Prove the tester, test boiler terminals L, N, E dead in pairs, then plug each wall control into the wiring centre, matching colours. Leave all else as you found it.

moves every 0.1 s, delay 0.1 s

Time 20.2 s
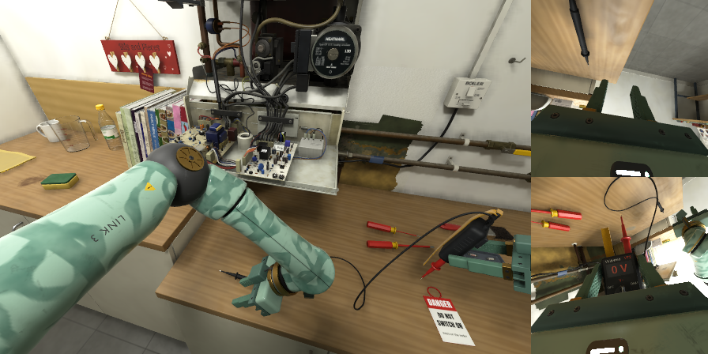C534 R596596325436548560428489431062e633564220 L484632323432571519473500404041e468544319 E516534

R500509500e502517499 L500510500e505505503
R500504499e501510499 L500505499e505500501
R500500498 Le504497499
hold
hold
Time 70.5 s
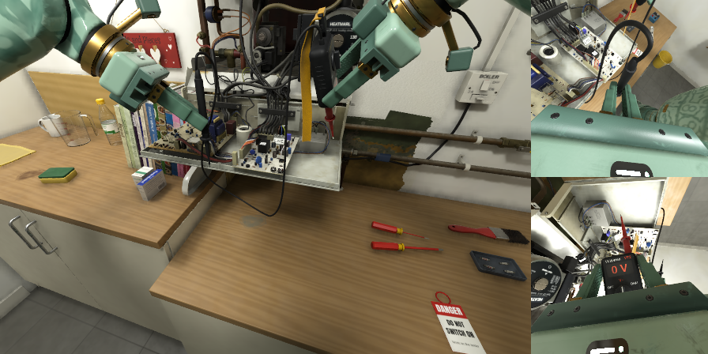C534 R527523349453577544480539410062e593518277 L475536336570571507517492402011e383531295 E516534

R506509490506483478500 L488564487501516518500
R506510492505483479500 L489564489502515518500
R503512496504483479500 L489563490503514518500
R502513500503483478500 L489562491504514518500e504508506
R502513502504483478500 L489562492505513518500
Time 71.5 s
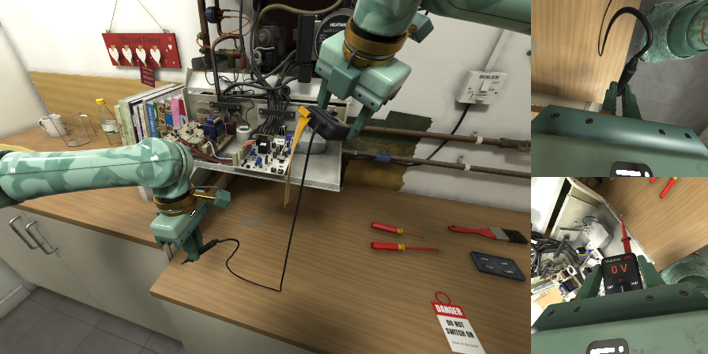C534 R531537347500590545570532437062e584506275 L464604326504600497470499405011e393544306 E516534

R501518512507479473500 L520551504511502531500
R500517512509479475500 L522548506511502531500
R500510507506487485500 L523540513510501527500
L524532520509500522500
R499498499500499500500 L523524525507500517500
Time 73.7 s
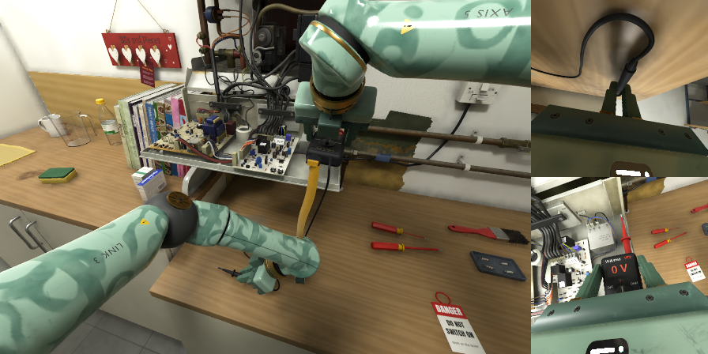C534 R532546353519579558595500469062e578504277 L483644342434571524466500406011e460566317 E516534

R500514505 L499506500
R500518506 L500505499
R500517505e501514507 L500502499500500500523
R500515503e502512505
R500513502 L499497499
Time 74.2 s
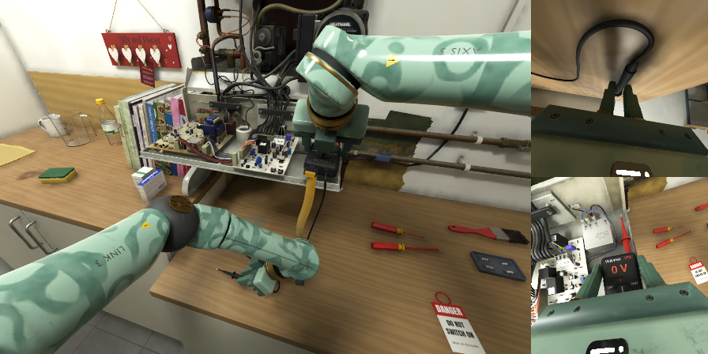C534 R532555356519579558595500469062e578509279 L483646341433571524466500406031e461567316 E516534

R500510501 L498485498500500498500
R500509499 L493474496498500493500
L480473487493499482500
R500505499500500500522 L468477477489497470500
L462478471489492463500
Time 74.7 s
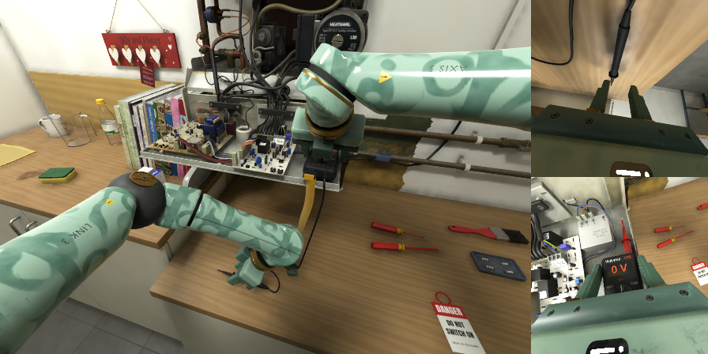C534 R532558356520579559595500468064e578511280 L477637337448584518466500406034e447559321 E516534

R499499498 L462474470490485462497
R497488491 L466469471494477466500
R495478484 L472465473497470472500
R495474480 L482464477500463483500
R497475478499500500496 L491461481500458493500
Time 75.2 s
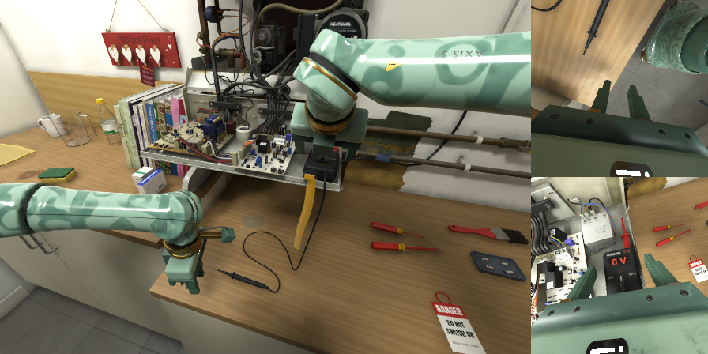C534 R530553352520579559595500468084e579509279 L460621322503600501505501400031e393551305 E516534

R502480474497500501500 L500453484500458497500
R507485469496499502494 L507445486500462498500
R515494463494499502500 L511439488500467499500
R522503461492499502493 L515437491500473499500
R526510462491499503500 L517436492500477498500
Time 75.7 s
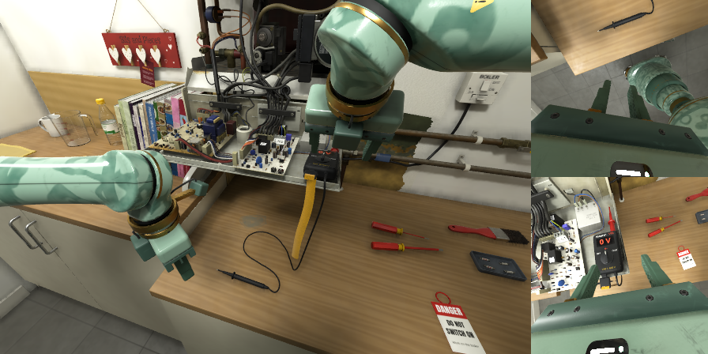C534 R534545336517583553595500470066e586501272 L462594314507599507567500426031e386540299 E516534

R527512462490499503493e535508484 L517436492501478498500
R526511461490498503500 L516437492501477499500
R526511460490498502493 L514441492501478499500
R526511461490499502500 L509462494501487500500
R526511461490499502493 L504486498500495500500
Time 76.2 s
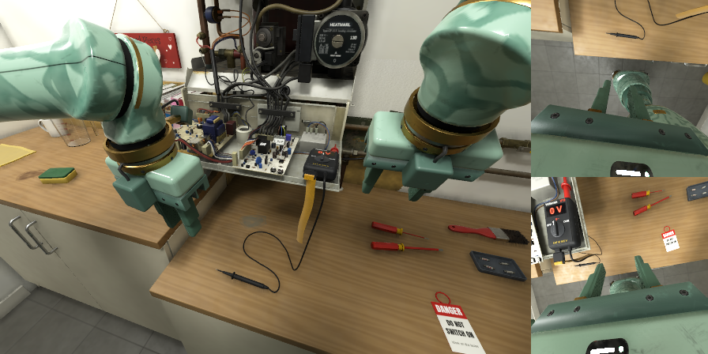C534 R548552315511591539596500473053e604504262 L469562311506599513591500458031e393519301 E516534

R526512461490499503500
R526512461490499503493 L500500500
R526511461490498502500 L500499499
R527510461491498502493
R527511461491499502500
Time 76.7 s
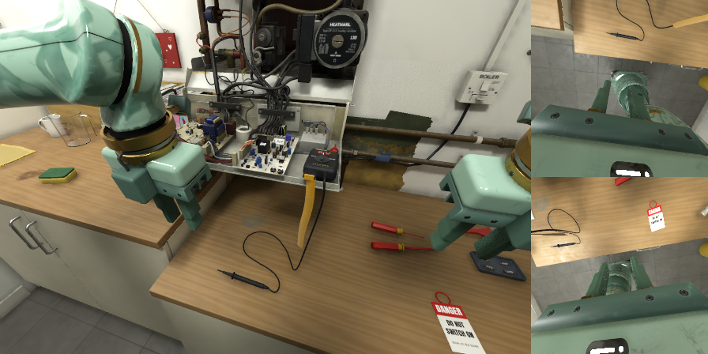C534 R562558294506597524597500476031e619509247 L470561311506599513592500460031e395516301 E516534

R524510463491499502500
R515506477493499501500
hold
R500500499
hold
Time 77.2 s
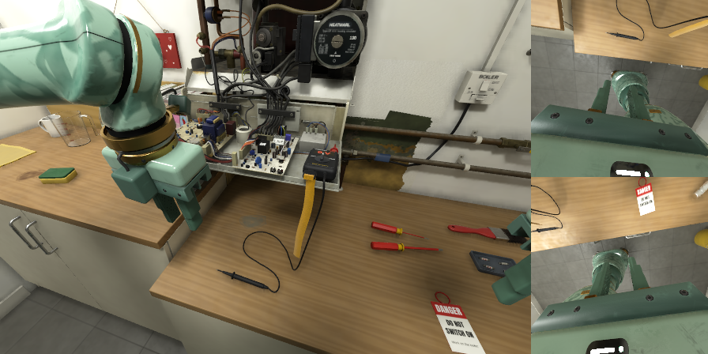C534 R570561282503599514597500477032e628515234 L470561311506599513592500460031e395516301 E516534

hold
hold
R500500500
hold
hold
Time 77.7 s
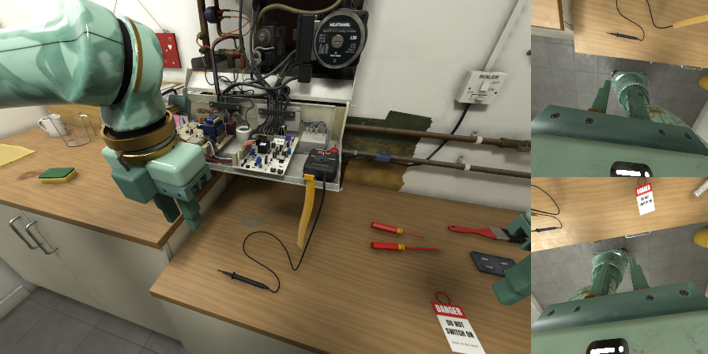C534 R570561282503599513597500477032e628515235 L470561311506599513592500460031e395516301 E516534

hold
hold
hold
hold
hold
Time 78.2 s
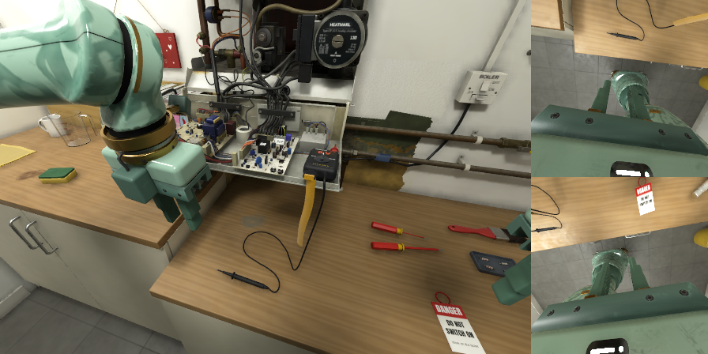C534 R570561282503599513597500477032e628515235 L470561311506599513592500460031e395516301 E516534

hold
hold
hold
hold
hold
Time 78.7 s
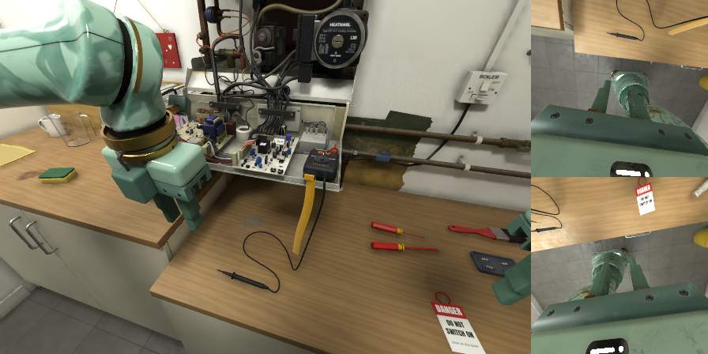C534 R570561282503599513597500477032e628515235 L470561311506599513592500460031e395516301 E516534

hold
hold
hold
hold
hold
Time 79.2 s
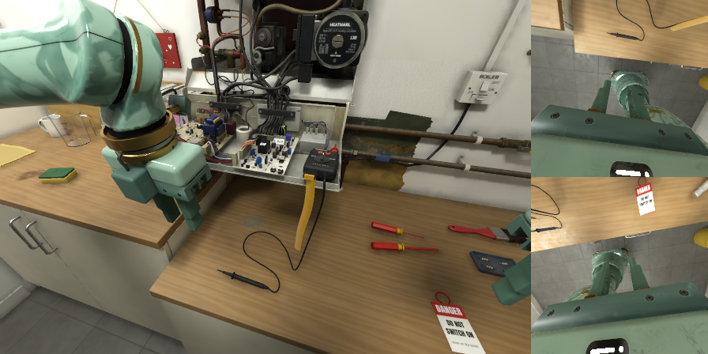C534 R570561282503599513597500477032e628515235 L470561311506599513592500460031e395516301 E516534

hold
E498501
E483505
E459512
E439517
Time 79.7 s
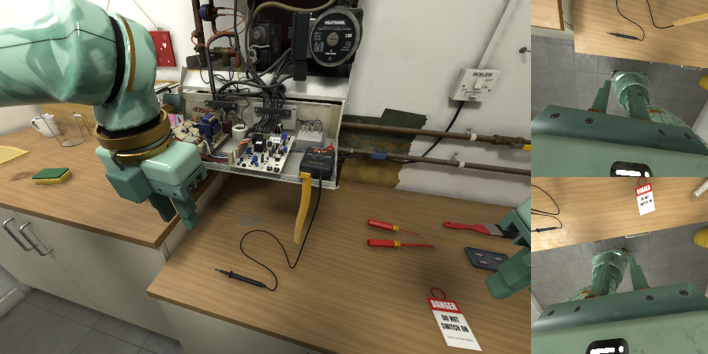C535 R568561285503599513598500480032e627515239 L467561310505599513593500463031e392516297 E514535

E438517
E457512
hold
hold
hold
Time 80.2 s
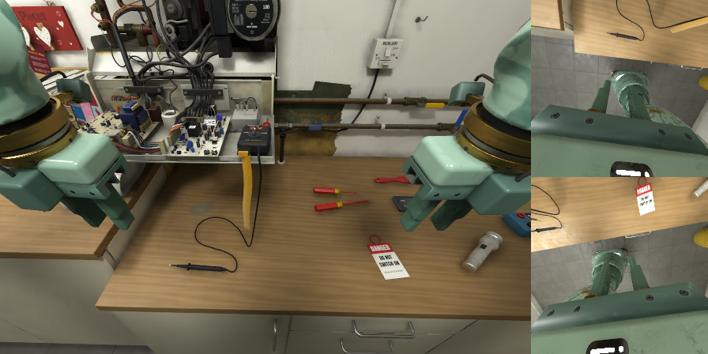C539 R553559300500599514600500504032e621513270 L448559300502599514599500487031e379514270 E500539

hold
hold
hold
hold
hold
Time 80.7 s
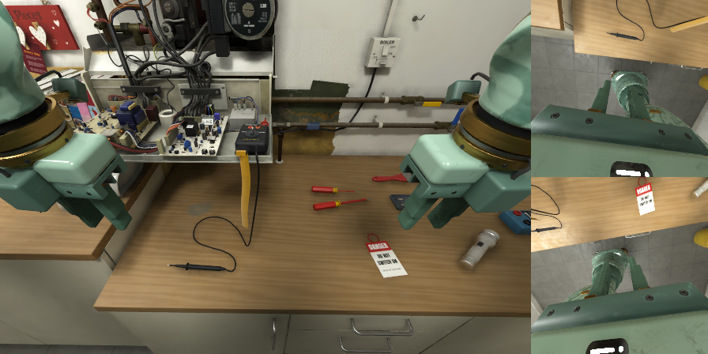C539 R552559300499599514600500505032e621513271 L448559299502599514599500487031e379514269 E500539

hold
B497500496
B488498485
B475496468
B463495451
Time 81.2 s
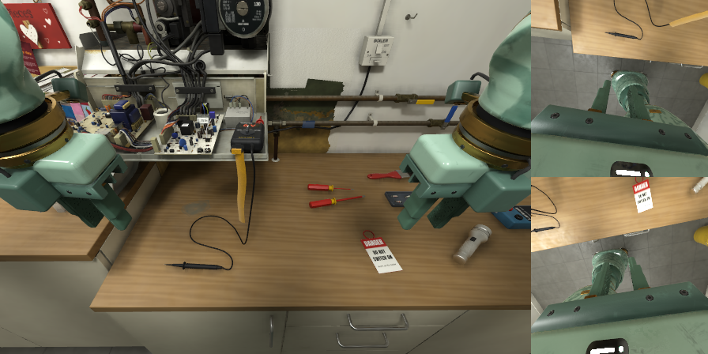C539 R552559300500599513600500505032e621513272 L448559299502599513599500487031e378514268 E500539

B454495440
B450494436
B452494439
B458495445
B469496458
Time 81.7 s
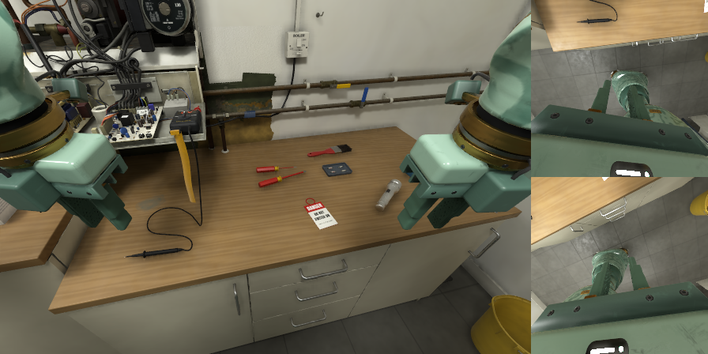C539 R552559300499599514600500505032e619513276 L448559300502599514599500487031e377514270 E500539

B482497476
B494498491
B501496493
B503492486
B503486477
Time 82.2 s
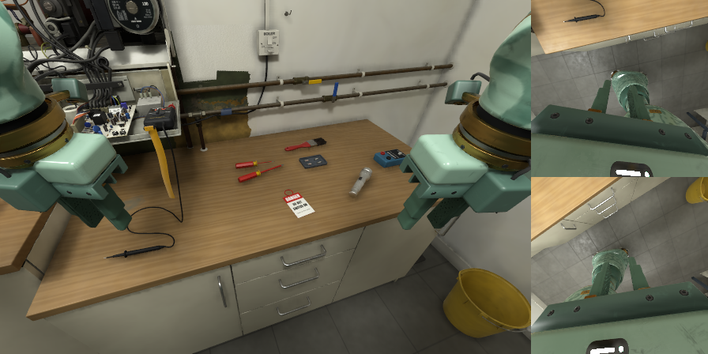C539 R553559300500599514600500505032e621513271 L448559299502599514599500487031e379514268 E500539

B503481469
B504477461
B504473453
B505468446
B506465440
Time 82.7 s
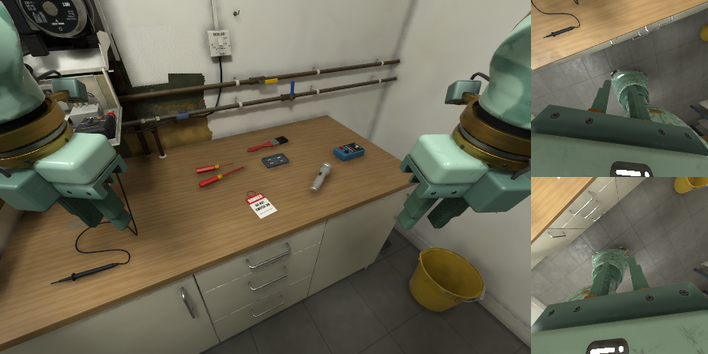C539 R552559300500599514600500505032e619513272 L448559299502599514599500487031e376514266 E500539

B506461434
B505459430
B506457426
B506454422
B506452419
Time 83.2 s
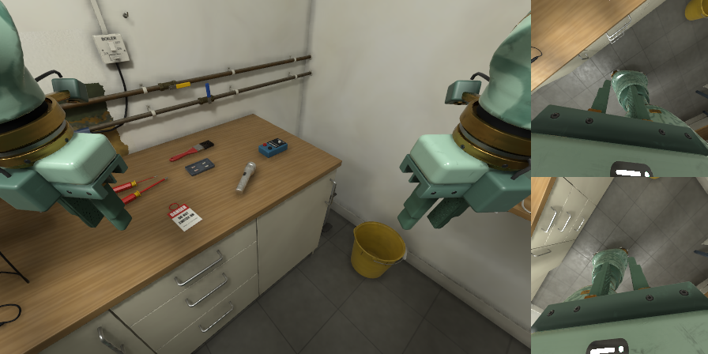C539 R552559300500599514600500505032e617513274 L448559300502599514599500487031e375514265 E500539

B506452419
B507451418
B507451417
B506453419
B506453420
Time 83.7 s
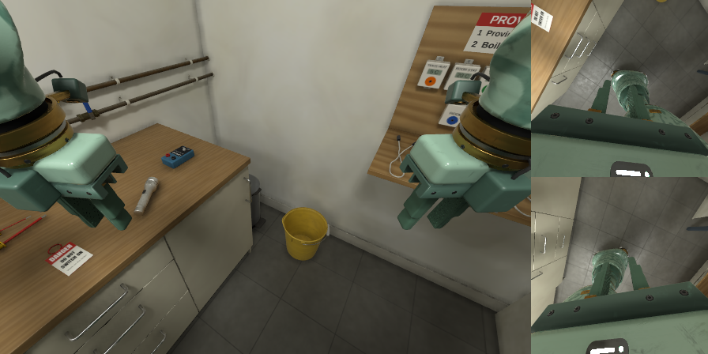C539 R552559300499599514600500505032e616513274 L448559299502599514599500487031e374514264 E500539

B506455423
B506457426
B506459431
B506462436
B505465441
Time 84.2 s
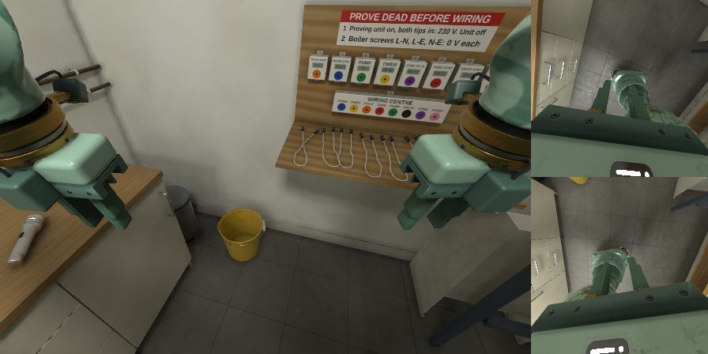C539 R552559300499599514600500505032e617513273 L448559299502599514599500487031e375514266 E500539

B504470448
B504474455
B504478462
B503482470
B503487478
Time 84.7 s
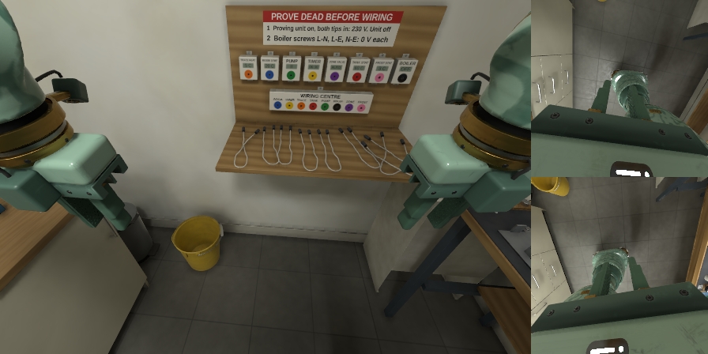C539 R552559300499599514600500505032e619513272 L448559299502599514599500487031e377514268 E500539

B502492486
hold
hold
hold
hold
